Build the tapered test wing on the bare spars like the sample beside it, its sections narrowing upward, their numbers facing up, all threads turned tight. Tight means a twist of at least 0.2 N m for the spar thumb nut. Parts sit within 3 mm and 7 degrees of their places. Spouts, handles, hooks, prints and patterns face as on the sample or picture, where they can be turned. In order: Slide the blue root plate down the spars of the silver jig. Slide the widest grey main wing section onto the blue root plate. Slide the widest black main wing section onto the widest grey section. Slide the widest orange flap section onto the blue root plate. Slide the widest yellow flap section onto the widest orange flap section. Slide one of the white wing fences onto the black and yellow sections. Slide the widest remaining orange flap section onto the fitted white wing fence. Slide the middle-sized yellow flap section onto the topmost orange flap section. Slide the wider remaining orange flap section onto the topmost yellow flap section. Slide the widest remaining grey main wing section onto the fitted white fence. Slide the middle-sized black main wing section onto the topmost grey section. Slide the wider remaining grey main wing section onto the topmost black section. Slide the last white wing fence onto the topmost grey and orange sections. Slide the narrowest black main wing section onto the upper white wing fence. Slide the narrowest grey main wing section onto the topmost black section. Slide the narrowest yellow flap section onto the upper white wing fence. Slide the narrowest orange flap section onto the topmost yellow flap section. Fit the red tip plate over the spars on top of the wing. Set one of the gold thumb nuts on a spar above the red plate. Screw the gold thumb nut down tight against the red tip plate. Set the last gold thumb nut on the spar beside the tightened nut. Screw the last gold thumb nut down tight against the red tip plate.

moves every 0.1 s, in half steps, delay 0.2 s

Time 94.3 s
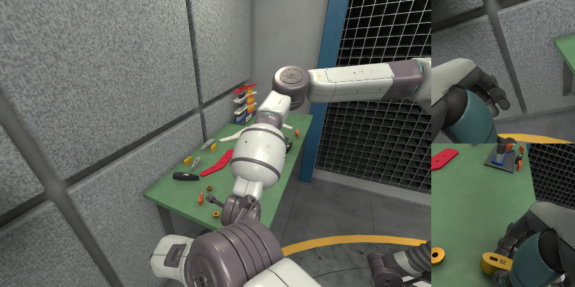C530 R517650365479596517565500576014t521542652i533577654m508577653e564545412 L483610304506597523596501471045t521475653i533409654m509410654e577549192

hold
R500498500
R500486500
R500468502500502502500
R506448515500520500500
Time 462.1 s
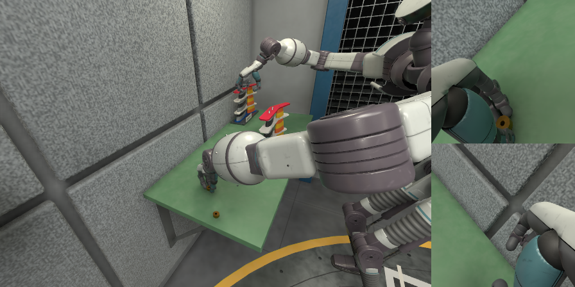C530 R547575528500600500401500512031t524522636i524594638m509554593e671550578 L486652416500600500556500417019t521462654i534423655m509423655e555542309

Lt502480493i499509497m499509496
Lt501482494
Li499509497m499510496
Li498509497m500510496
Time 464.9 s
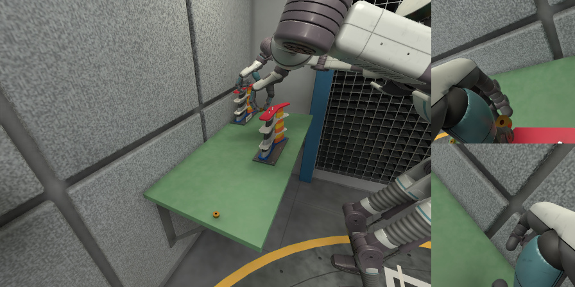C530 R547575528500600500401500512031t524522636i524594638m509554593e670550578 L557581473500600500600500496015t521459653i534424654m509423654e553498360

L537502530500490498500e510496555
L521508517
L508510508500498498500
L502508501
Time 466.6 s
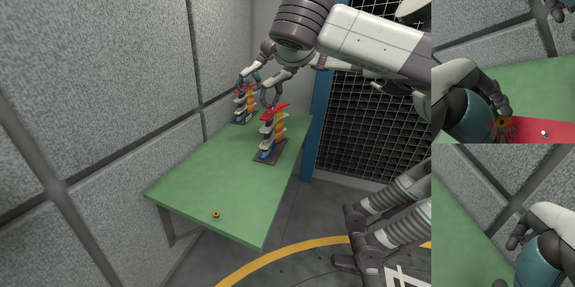C530 R547575528500600500401500512031t524522636i524594638m509554593e671550578 L569583485499600501600501507015t521459653i534424654m509423654e556497383

L500510500
L500510500
L500512500
L500512500
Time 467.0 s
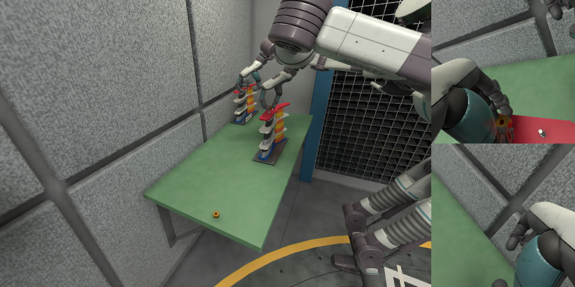C530 R547575528500600500401500512031t524522636i524594638m509554593e671550578 L569585485499600501600501507015t521459653i534424654m509423654e555498384

L500510500
L500510500
L500510500
L500508500
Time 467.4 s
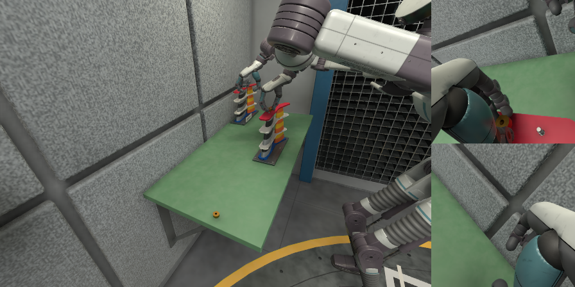C530 R547575528500600500401500512031t524522636i524594638m509554593e671550578 L569588485499600501600501507015t521459653i534424654m509423654e555499384

hold
L500500500
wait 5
Lt500489497i499506498m500506497
Lt500498500i500501500m500502500
Lt500501500i500499500m500499500
hold
Lt500500499i500499500m500499500
Lt500501500i500499500m500499500
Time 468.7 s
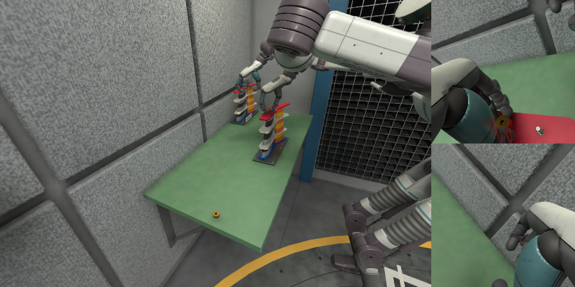C530 R547575528500600500401500512031t524522636i524594637m509554593e671550578 L569588485499600501600501507018t521461653i534423654m509422654e555500384

Lt500503500i500496500m500496500
Lt500509500i500491500m500492500
Lt500511500i500488500m500487500
Lt500509500i500492500m500492500
hold
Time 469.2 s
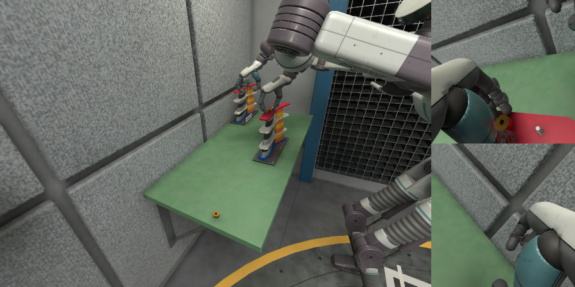C530 R547575528500600500401500512031t524522636i524594638m509554593e671550578 L569589485499600501600501507029t521466653i534417654m508416654e555500384

Lm501501500
L494500500
L477502498
L463504493498498499500
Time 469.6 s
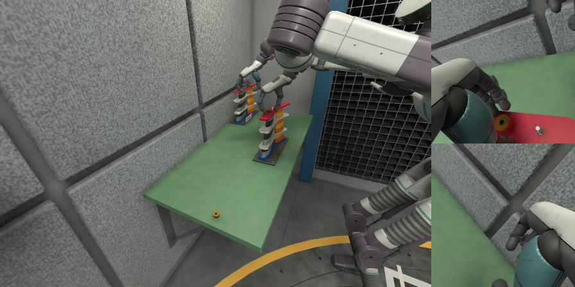C530 R547575528500600500401500512031t524522636i524594638m509554593e671550578 L569589485499600501600501507042t521473653i534411654m509410654e555500384

L470504481
L480502472
L476502471
L467500477t499491499
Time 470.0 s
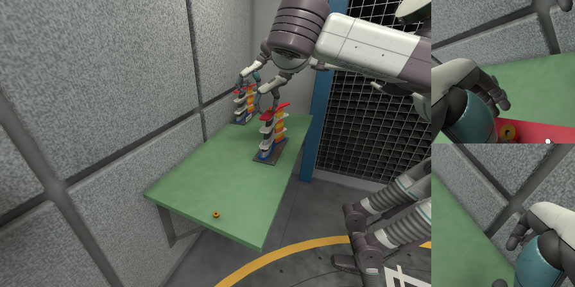C530 R547575528500600500401500512031t524522636i524594638m509554593e671550578 L564589483500600500600500508049t522480654i534411654m509411654e553502381

L463500491t501490499e499494482
L464500503t502490499
L471498516t502495500
L479498524t501501500
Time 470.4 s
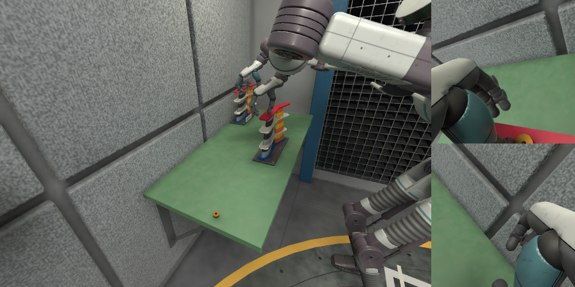C530 R547575527500600500401500512031t524522636i524594638m509554593e671550578 L557589479500600500600500508041t521472653i534411654m509411654e552502375

L487500530t500504501
L496500532
L510500530
L520500528
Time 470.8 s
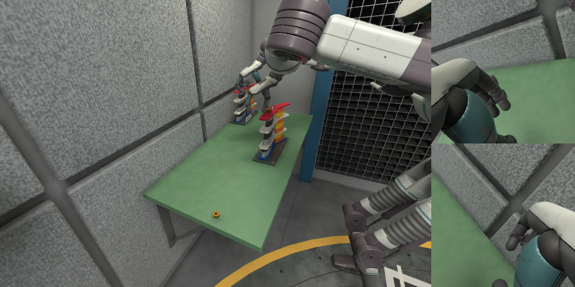C530 R547575528500600500401500512031t524522636i524594638m509554593e670550578 L553589485500600500600500508041t521472653i534411654m509411654e552503378

L528500520e506496525
L531500509e507492519
L532500496e504494509
L531502486e501494498
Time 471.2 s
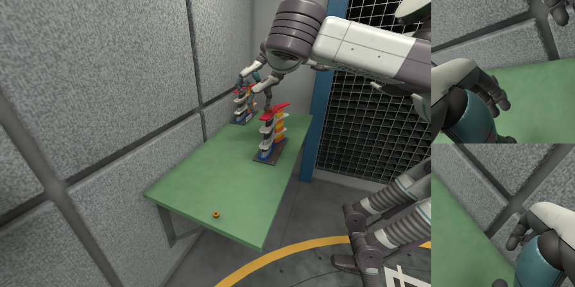C530 R547575528500600500401500512031t524522636i524594638m509554593e670550578 L557589490500600500600500508042t521473654i534411654m509411654e553503384

L525500475
L514498467
L503500462t494501499
L490500461t492499499
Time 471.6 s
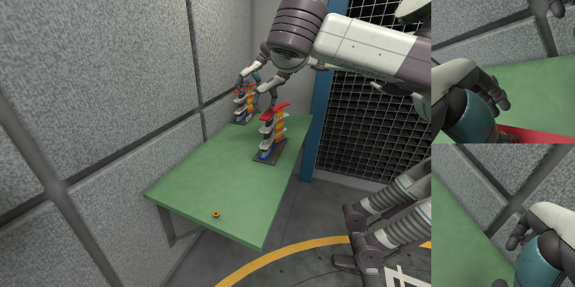C530 R547575528500600500401500512031t524522636i524594638m509554593e671550578 L563589487499600500600500508043t527474654i534411654m509411654e554502385

L475500465t492495498
L465500476t495492498
L463502491t498492499
L466502505t501496500e498502492
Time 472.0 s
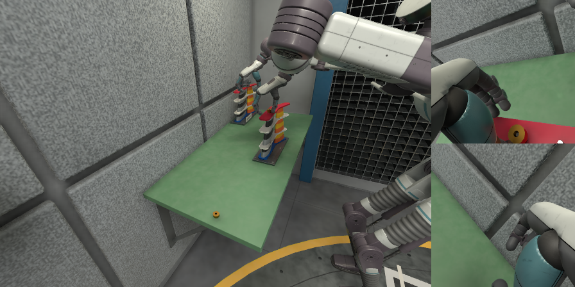C530 R547575528500600500401500512031t524522636i524594637m509554593e671550578 L561589480500600500600500508046t518477653i534411654m509411654e553502378

L471500516t503500501e500498502
L477498522
L487498528t503502501
L496500532
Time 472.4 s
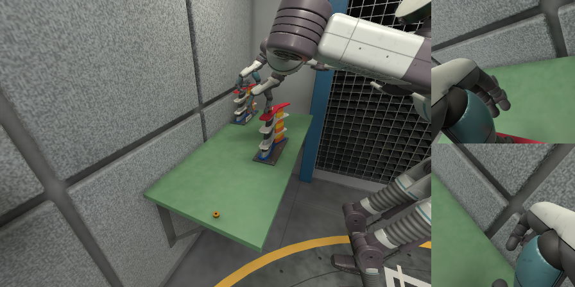C530 R547575528500600500401500512031t524522636i524594638m509554593e671550578 L554589481500600500600500508041t519472653i534411654m509411654e552502376

L510500532t501500500
L519500526
L527500518e508492525
L531500509
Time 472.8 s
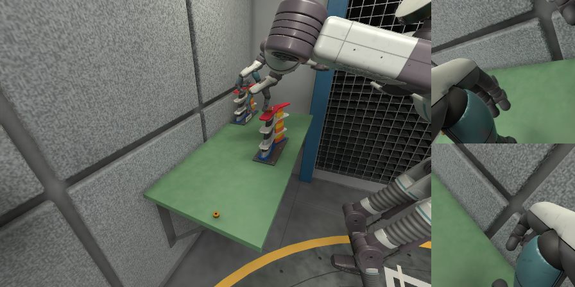C530 R547575528500600500401500512031t524522636i524594638m509554593e671550578 L554589488500600500600500508042t521473653i534411654m509411654e553503381

L532500498
L531500486
L523500476t499501500
L514500467t497502500
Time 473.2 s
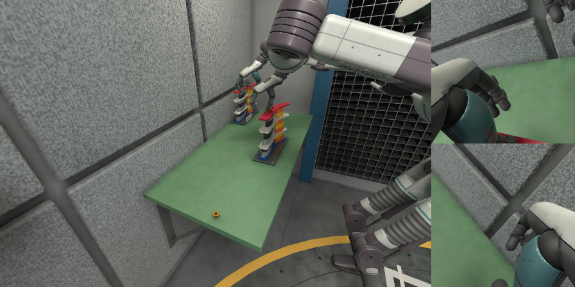C530 R547575528500600500401500512031t524522636i524594638m509554593e671550578 L561589489500600500600500508041t523472653i534411654m509411654e554502386

L503500462t494502500
L490500461t492499500
L475500467t492495499e495494464
L467502475t494492499
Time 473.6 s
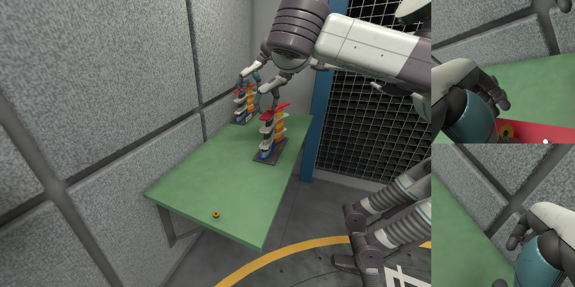C530 R548575528500600500401500512031t524522636i524594638m509554593e671550578 L564589483500600500600500508048t525480654i534411654m509411654e553502382

L462502489t498491499
L464502503t501495499
L469498516t503499500
L477498524t503501500
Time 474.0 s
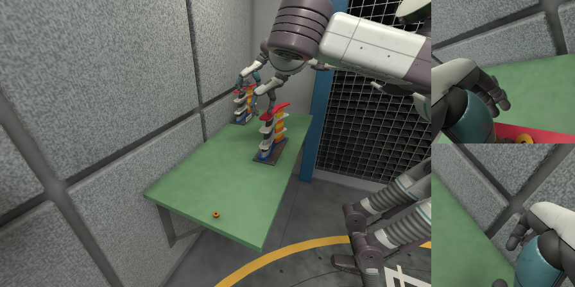C530 R547575528500600500401500512031t524522636i524594638m509554593e671550577 L557589479500600500600500508041t518472653i534411654m509411654e552502375

L487500530t503502501
L498500532e506500531
L510500530e508494531
L519500526
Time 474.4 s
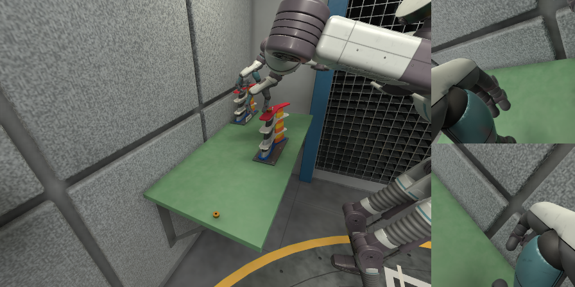C530 R547575528500600500401500512031t524522636i524594638m509554593e671550578 L553589485500600500600500508042t521473653i534411654m509411654e552503378

L528500520
L531500509
L532500496
L529500486
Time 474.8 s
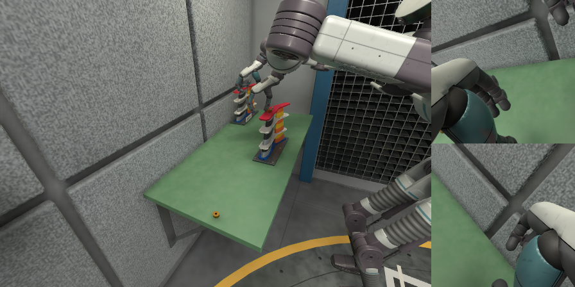C530 R547575528500600500401500512031t524522636i524594638m509554593e670550578 L558589490500600500600500508042t522473653i534411654m509411654e554503384

L523500476
L515500471t496502499
L507500480
Lt492499499
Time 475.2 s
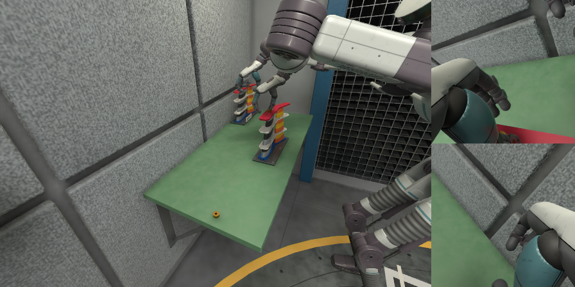C530 R547575528500600500401500512031t524522636i524594638m509554593e671550578 L563589487500600501600500508042t527473654i534411654m509411654e554502384

L497500495t493497499
Lt494496499
Lt495494499
hold
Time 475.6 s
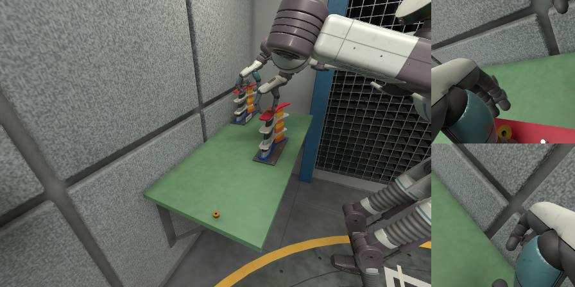C530 R547575528500600500401500512031t524522636i524594637m509554593e671550578 L564589485500600500600500508046t522478653i534411654m509411654e553502383

Lt497493499
Lt498492499
Lt498491499
hold
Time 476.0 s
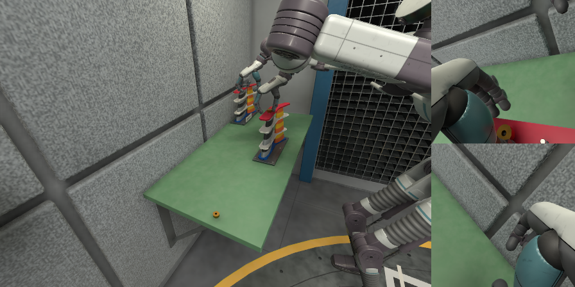C530 R547575528500600500401500512031t524522636i524594638m509554593e671550578 L564589485500600500600500508046t520477653i534411654m509411654e553502383

L494500493t499490499e500494492
L489502480e499492482
L482502470t500490499
L473502468t500488499
L465500478t502488499
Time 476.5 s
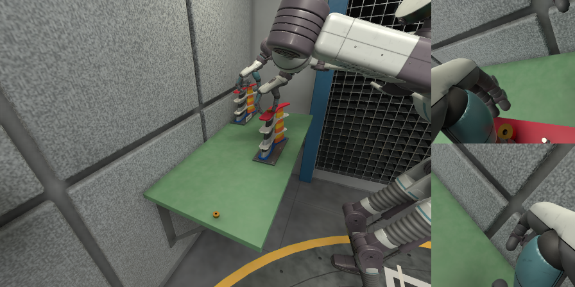C530 R548575528500600500401500512031t524522636i524594638m509554593e671550578 L564589484500600500600500508046t520477653i534411654m509411654e554501382

L463500491
L464502505t503499500
L471500516t502506501
L479500522t501508501e502502516
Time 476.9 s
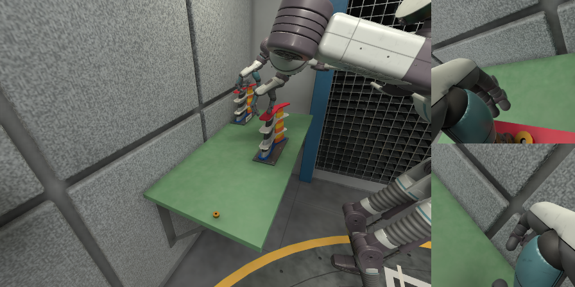C530 R547575527500600500401500512031t524522636i524594638m509554593e670550578 L558589479500600500600500508035t520466652i534411654m509411654e552502375

L487498528e505500526
L496500532e505498528
L508500533
L518500528
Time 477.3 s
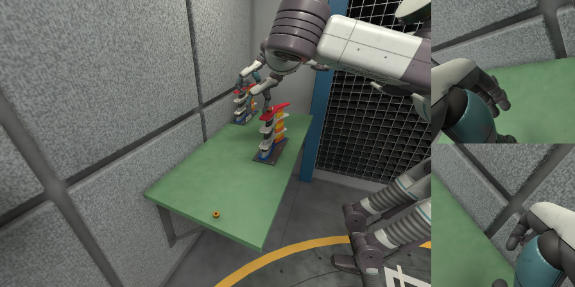C530 R547575528500600500401500512031t524522636i524594637m509554593e671550578 L553589483500600500600500508041t521472653i534411654m509411654e552503378

L527500518
L533500506
L534500495
L531502486
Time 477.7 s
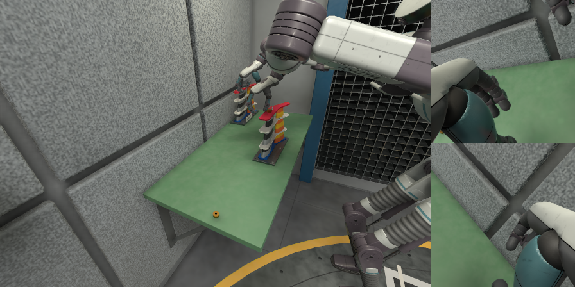C530 R547575528500600500401500512031t524522636i524594638m509554593e671550578 L557590489500600500600500508042t521473653i534411654m509411654e553503384

L525502475t498503500
L514500467t496503500e498490478
L503500462t493503500e496492470
L490500461t492499499e495494464
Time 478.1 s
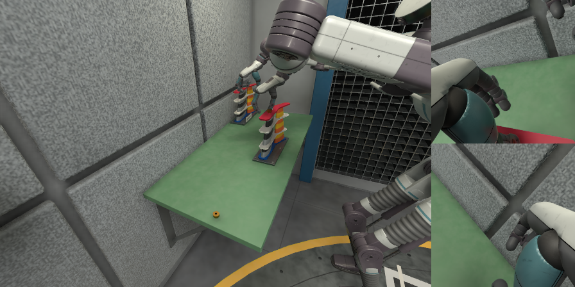C530 R547575528500600500401500512031t524522636i524594638m509554593e671550578 L563589487500600500600500508041t527472653i534411654m509411654e554503384

L477502467t492495499e495496466
L467500477t495493499
L463500491t499492499
L466500503t502497500
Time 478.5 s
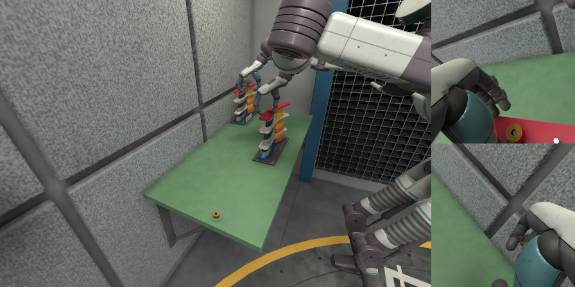C530 R547575528500600500401500512031t524522636i524594638m509554593e671550578 L562589480500600500600500508048t519479653i534411654m509411654e553501378

L471500514t504499500
L477500522
L487500528t502501500
L496500532
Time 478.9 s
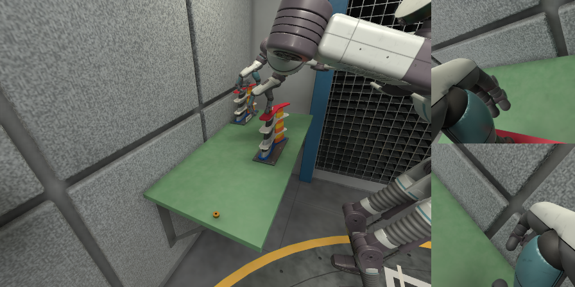C530 R547575528500600500401500512031t524522636i524594638m509554593e670550578 L555589480500600500600500508041t519472653i534411654m509411654e552502376

L510500532e507500535
L520500528e508494531
L527500518
L531500509
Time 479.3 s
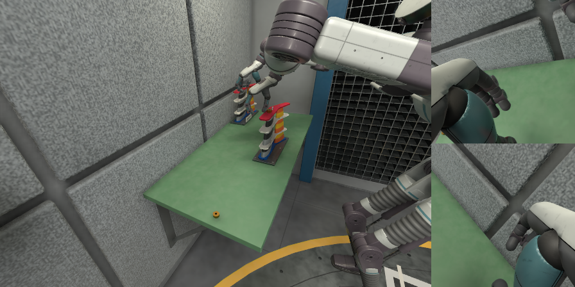C530 R547575528500600500401500512031t524522636i524594638m509554593e670550578 L554590487500600500600500508042t521473653i534411654m509411654e553504381

L532500496
L529500486
L525500475t499502501
L516500467t496502501
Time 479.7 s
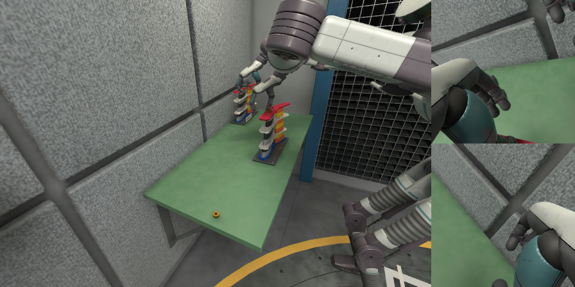C530 R547575528500600500401500512031t524522636i524594638m509554593e671550578 L560589489500600500600500508041t523472653i534411654m509411654e554503385

L503500462e496492470
L488502462t492498499e495494466
L475500467t493495499e495496464
L467502475t495492498e493502467
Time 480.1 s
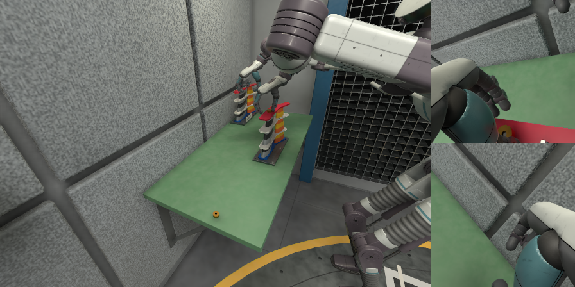C530 R548575528500600500401500512031t524522636i524594638m509554593e671550578 L564589484500600500600500508047t525478654i534411654m509411654e553502382

L463500491t499492499e496500478
L464500505t502497499
L471500516t503500500
L479500522
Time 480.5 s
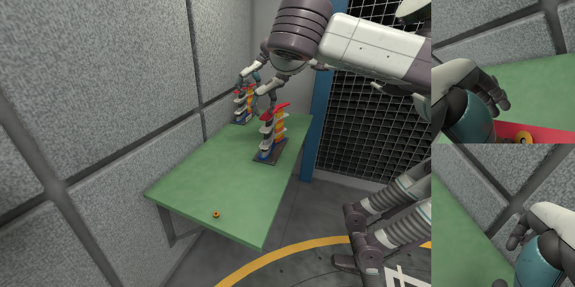C530 R547575527500600500401500512031t524522636i524594638m509554593e670550577 L558590479500600500600500508042t518473653i534411654m509411654e552502375

L487498528
L496500532
L508500531
L519500526
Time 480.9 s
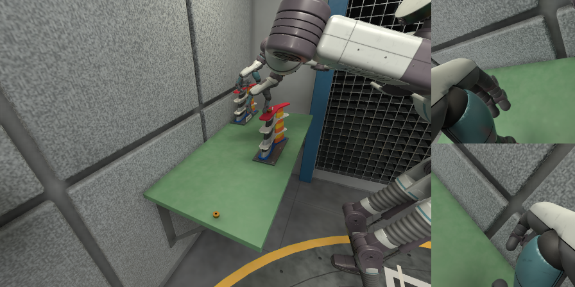C530 R547575528500600500401500512031t524522636i524594638m509554593e671550578 L553589483500600500600500508041t521472653i534411654m509411654e552503378

L530500519e509492529
L533500508
L532500496
L529500486t500502501
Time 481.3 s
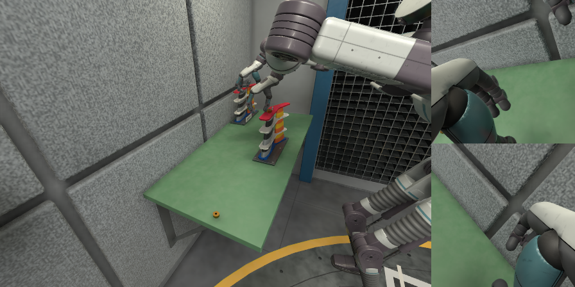C530 R547575528500600500401500512031t524522636i524594637m509554593e670550578 L557590489500600500600500508041t521472653i534411654m509411654e553503384

L523500476
L514500467t496504501
L503500462t493503500
L490502461t492499499
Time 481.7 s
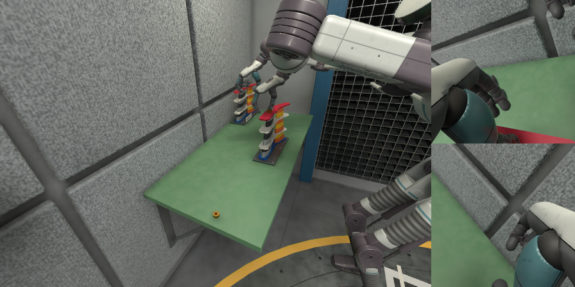C530 R547575528500600500401500512031t524522636i524594638m509554593e671550578 L563589487500600500600500508041t527472653i534411654m509411654e554502384

L477502467t492495499e495494464
L467500475t495493499
L463500491t498492499
L466502505t502497500
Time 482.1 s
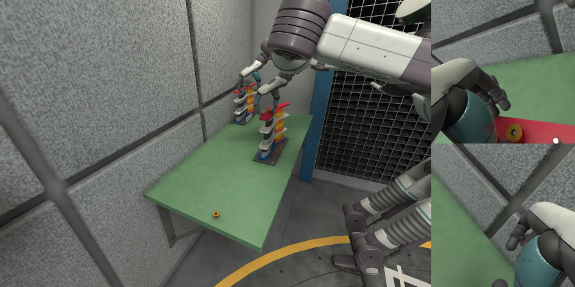C530 R547575528500600500401500512031t524522636i524594638m509554593e671550578 L562590480500600500600500508048t519479654i534411654m509411654e553502378

L471500514t503499500
L477498522t504501500
L487498528
L496500532e506498530
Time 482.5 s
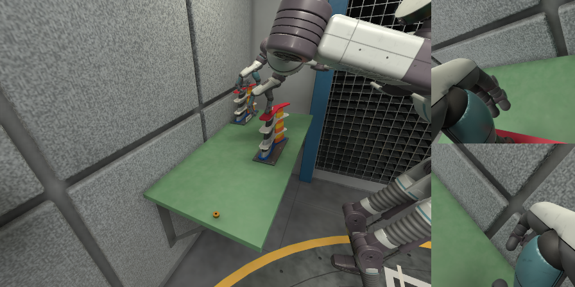C530 R547575528500600500401500512031t524522636i524594638m509554593e670550578 L555590480500600500600500508042t519473653i534411654m509411654e552503376

L508500533
L520500528
L529502517
L531500509
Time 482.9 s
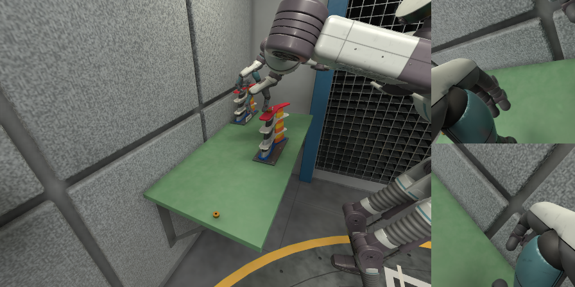C530 R547575528500600500401500512031t524522636i524594638m509554593e671550578 L554589487500600500600500508042t521473653i534411654m509411654e553503381

L532500496
L529500486e501494498
L523500476e501490487
L517500471t496502500
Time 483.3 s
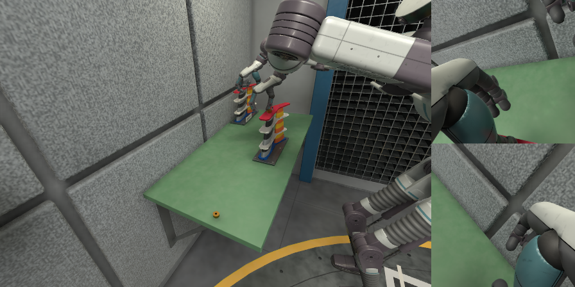C530 R547575528500600500401500512031t524522636i524594638m509554593e671550578 L560589489500600500600500508041t523472653i534411654m509411654e554503385

Lt493501500
Lt492499500
Lt493497500
L495502497t494496500
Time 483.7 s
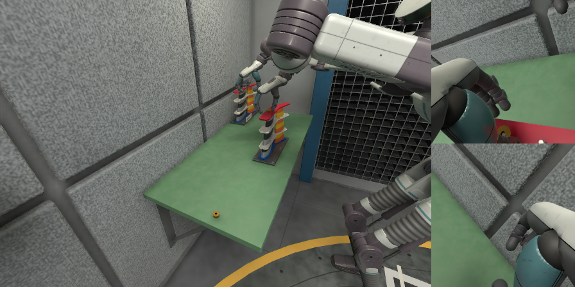C530 R547575528500600500401500512031t524522636i524594638m509554593e671550578 L564589485500600500600500508045t525476653i534411654m509411654e554502383

Lt495494499
Lt497493499
L493500489t498493499
L490502476t499492499
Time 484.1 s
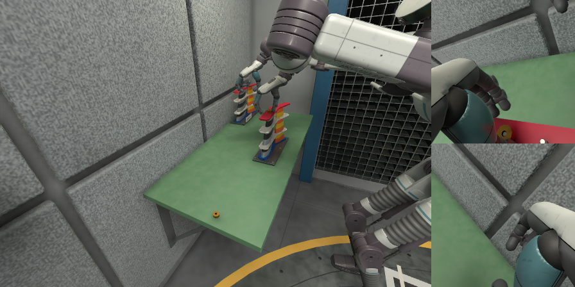C530 R547575528500600500401500512031t524522636i524594638m509554593e671550578 L564589485500600500600500508046t519477654i534411654m509411654e554502383

L479502468
L472502470t500491499
L464500480t502491499
L462500495t503493499e498500486
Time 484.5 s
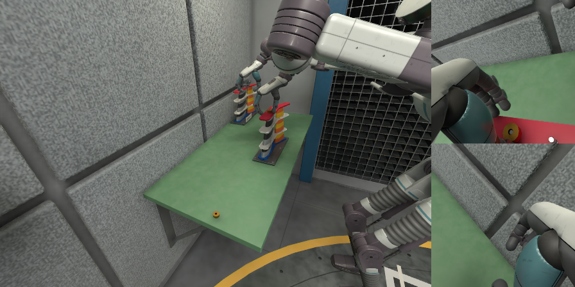C530 R548575528500600500401500512031t524522636i524594638m509554593e671550578 L563590481500600500600500508045t518477654i534411654m509411654e553502379

L467500508t503501500e501496498
L473498517t502504500
L480498526t502505501
L489500530
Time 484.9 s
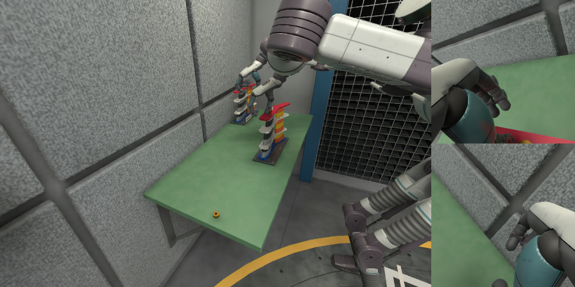C530 R547575528500600500401500512031t524522636i524594638m509554593e670550578 L556590480500600500600500508037t520468652i534411654m509411654e552502375

L500502531
L512500532
L523500525
L531500517
